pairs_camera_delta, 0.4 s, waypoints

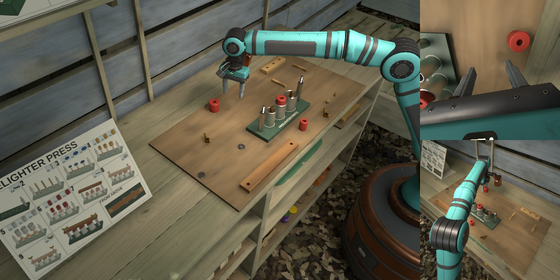R 94 -195 1392, 1 71 71, -88 -32 34, 59. Camera 960, 0 -71 -70

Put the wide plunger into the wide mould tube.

position x=-77 y=+15 z=+39 rotation rx=+0.0 ry=-0.2 rz=+0.2
